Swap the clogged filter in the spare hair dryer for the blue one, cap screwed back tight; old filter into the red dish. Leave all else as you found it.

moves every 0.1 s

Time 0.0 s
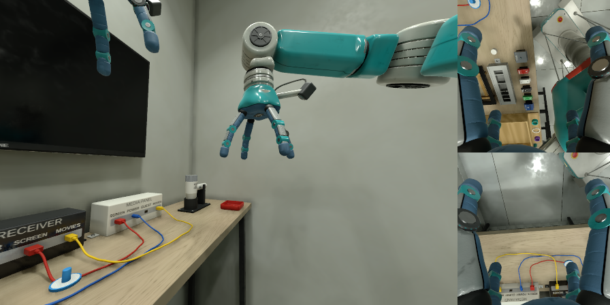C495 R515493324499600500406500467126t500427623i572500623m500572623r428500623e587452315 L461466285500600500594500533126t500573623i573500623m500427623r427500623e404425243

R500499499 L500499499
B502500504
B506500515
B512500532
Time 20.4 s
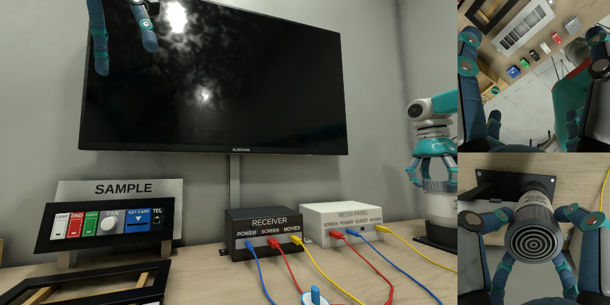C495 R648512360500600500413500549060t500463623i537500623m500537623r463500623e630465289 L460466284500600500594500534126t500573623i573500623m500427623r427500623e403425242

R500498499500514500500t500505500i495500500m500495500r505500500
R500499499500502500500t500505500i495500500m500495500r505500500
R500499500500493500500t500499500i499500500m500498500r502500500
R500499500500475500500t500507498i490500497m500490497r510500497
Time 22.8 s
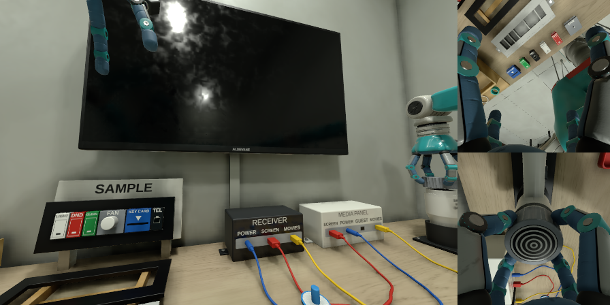C495 R648510360501600500450500413052t500467623i533500623m500533623r467500623e630465290 L460465284500600500594500534126t500573623i573500623m500427623r427500623e403425242

hold
hold
hold
R500490499500499500500
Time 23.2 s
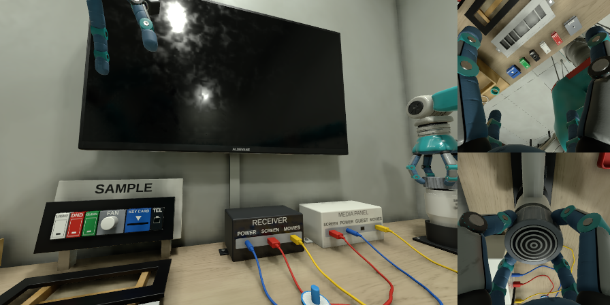C495 R648510359501600500451500413052t500467623i533500623m500533623r467500623e630465289 L460465284500600500594500534126t500573623i573500623m500427623r427500623e403425242

R501482495500498501500
R500481482500497501500
R501484468500497500500
R502490457500498500500
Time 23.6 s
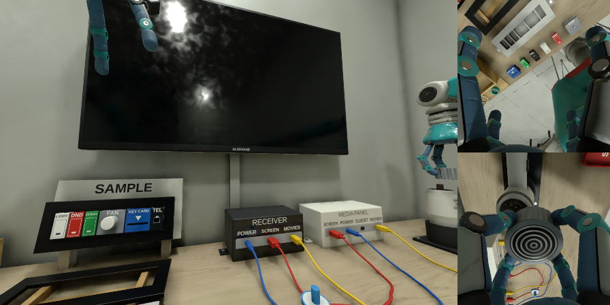C495 R648504352500600500454500411052t500467623i533500623m500533623r467500623e634462282 L460465284500600500594500534126t500573623i573500623m500427623r427500623e403425242

R501498452500498500500
R501511454499497501500
R501523459499497501500e512500457
R501535472500498501500e508502470
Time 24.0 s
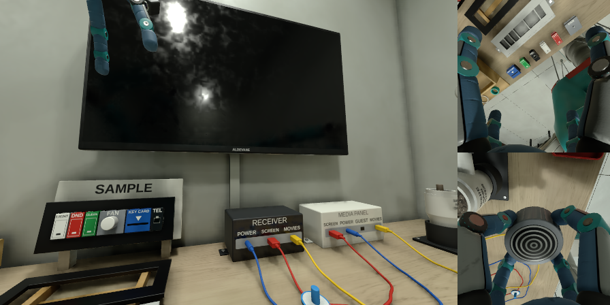C495 R649508333500600499457500410052t500467623i533500623m500533623r467500623e641460262 L460465284500600500594500534126t500573623i573500623m500427623r427500623e403425242

R500544484500498501500
R500548492500497500500
R500548497500497500500
R500547499500498500500
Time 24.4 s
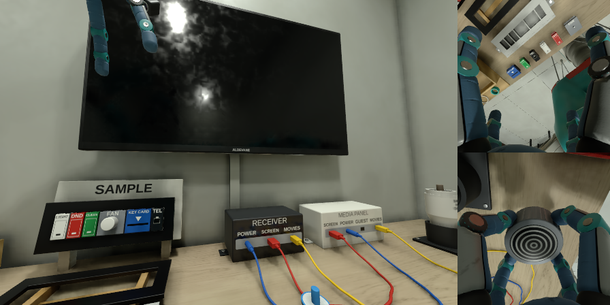C495 R649531329500600499461499408052t500467623i533500623m500533623r467500623e642461258 L460466284500600500594500534126t500573623i573500623m500427623r427500623e403426242

R500545499500498500500
R500538499
R500530499
R501518500
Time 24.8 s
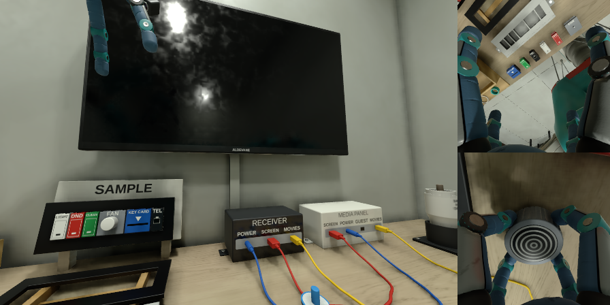C495 R649547329500600499462499407052t500467623i533500623m500533623r467500623e641462264 L460466284500600500594500534126t500573623i573500623m500427623r427500623e403426242

R500510500t500513496i481499494m500481494r519499494
R500505499t500505499i493500499m500493499r507500499
Rt500499500i501500500m500501500r499500500
Rt500498500i502500500m500502500r498500500
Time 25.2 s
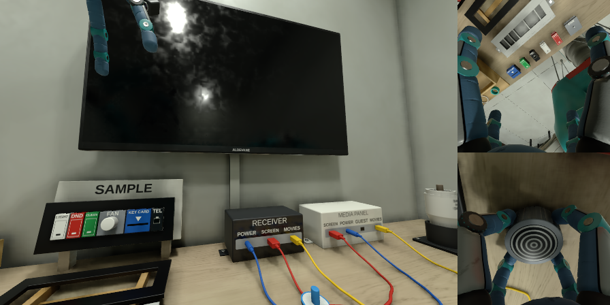C495 R649549329500600499462499408055t500466623i535500623m500534623r466500623e641462265 L460466284500600500594500534126t500573623i573500623m500427623r427500623e403426242

Rt500497500i503500500m500503500r497500500
Rt500496500i504500500m500504500r496500500
Rt500494500i506500500m500506500r494500500
hold
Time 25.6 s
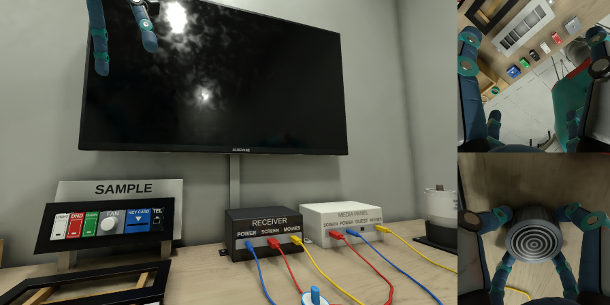C495 R649549329500600499462499407063t500461623i538500623m500538623r462500623e641462265 L460466284500600500594500534126t500573623i573500623m500427623r427500623e403426242

hold
R500489500500502500500r498500500
R500478500500504500500t500504500i495500500m500496500r504500500
R500464499500505500500t500512500i488500500m500488500r512500500
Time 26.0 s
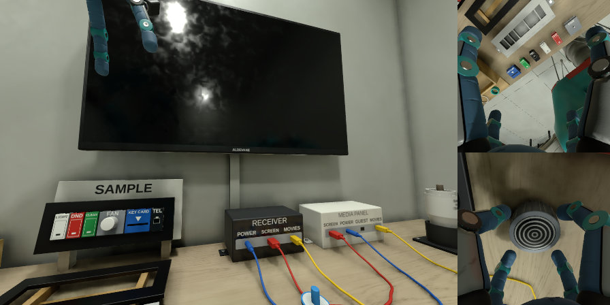C495 R649543329500600499459499409065t500461623i539500623m500539623r461500623e641462263 L460466284500600500594500534126t500573623i573500623m500427623r427500623e403426242

R500453499500506500500t500512500i488500500m500488500r512500500
R500446500501506500500t500512500i487500500m500488500r512500500
R500444502500505500500t500511500i488500500m500488500r512500500
R500445507500505500500t500504499i493500498m500493498r507500498e500501501
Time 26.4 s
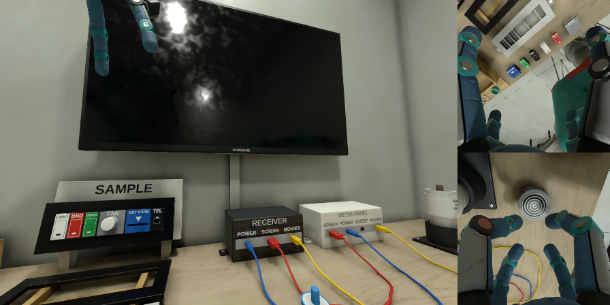C495 R649523329500600500452500412038t500475623i526500624m500526623r474500623e641460258 L460466284500600500594500534126t500573623i573500623m500427623r427500623e403426242

R500448516500506500500t500502500i497500500m500497500r503500500
R500458530500506500500t500503499i495500498m500496498r505500498
R499471542500505500500t500510497i487500495m500487495r513500495
R498485550500505500500t500501500i498500500m500498500r502500500
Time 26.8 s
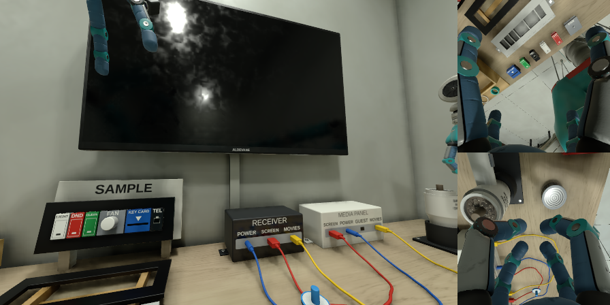C495 R648505341499600500445500417025t500480622i518500621m500519621r482500621e639460270 L460465284500600500594500534126t500573623i573500623m500427623r427500623e403425242

R499494549500505499500t500505498i492500497m500492497r508500497
R499499539500505499500t500496502i505500503m500506503r495500503
R500499527501505500500t500502499i497500499m500497499r503500499
R501499513501504500500t500497502i506500503m500505503r494500503
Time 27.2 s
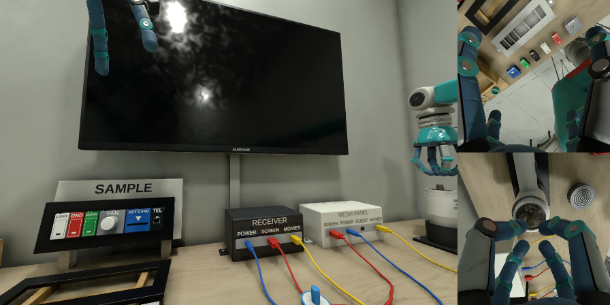C495 R648504358499600500439500421023t500481622i516500622m500517621r484500621e630463289 L460466284500600500594500534126t500573623i573500623m500427623r427500623e403425242

hold
hold
hold
R500503500i501500500
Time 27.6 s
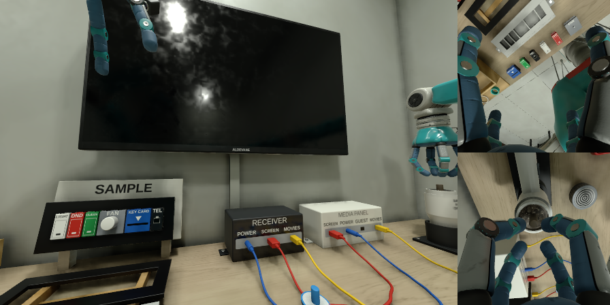C495 R648504359500600501437500422027t500479623i520500623m500520623r480500623e629463290 L460465284500600500594500534126t500573623i573500623m500427623r427500623e403425242

R500508500
R500512499
R500514499t500504500i495500500m500496500r505500500
R501512499499500500500t500505500m500495500
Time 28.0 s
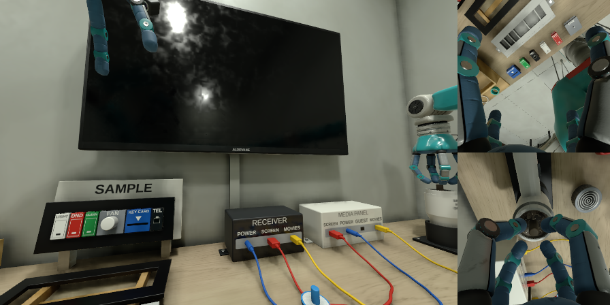C495 R648510360500600500438500422026t500480623i520500623m500520623r480500623e630465289 L460465284500600500594500534126t500573623i573500623m500427623r427500623e403425242

R501509499t500505500i495500500m500495500r506500500
R500506499t500505500i494500500m500495500r506500500
R500504499t500505500i494500500m500495500r506500500
Rt500505500i494500500m500494500r506500500
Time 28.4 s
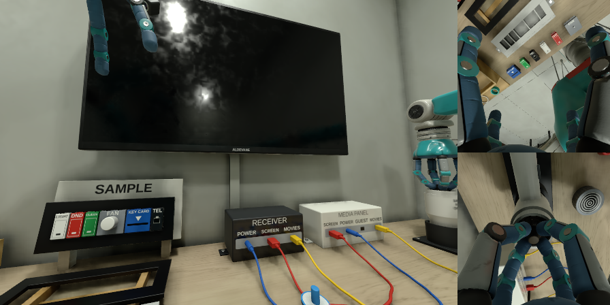C495 R648513359500600500438500422012t500487623i512500624m500513624r488500624e630466289 L460465284500600500594500534126t500573623i573500623m500427623r427500623e403425242

Rt500505500i494500500m500494500r506500500
R500499499i498500499m500494499r502500499
Rt500503498i494500497m500495497r507500497
Rt500507495i489500493m500490493r512500493
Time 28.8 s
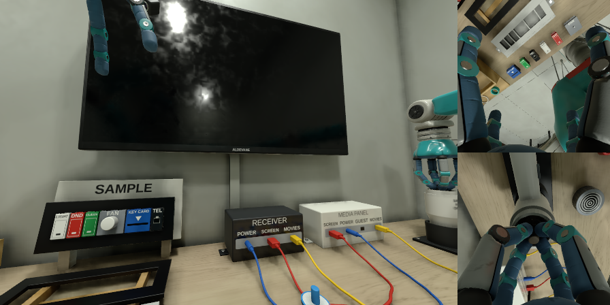C495 R648513359500600500438500422008t500489624i511500624m500511624r489500624e630466289 L460466284500600500594500534126t500573623i573500623m500427623r427500623e403425242

R500498500t500510494i485500491m500486491r516500491
R500492500500502499500t500509495m500487492r515500491
R501484498500503499500
R508477491501504500500
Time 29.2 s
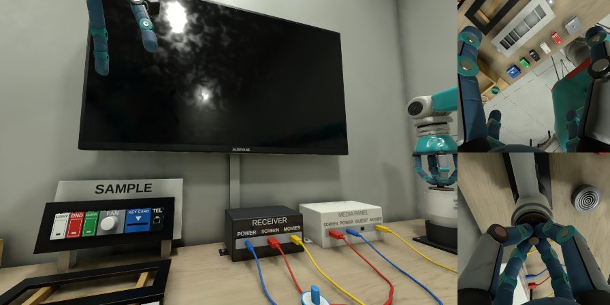C495 R648511359501600499436500423007t500490623i510500623m500510623r490500623e630465289 L460466284500600500594500534126t500573623i573500623m500427623r427500623e403425242

R517474482501504500500m500488493r514500492
R527483471500505500500
R534495463500504500500
R538503459500504500500
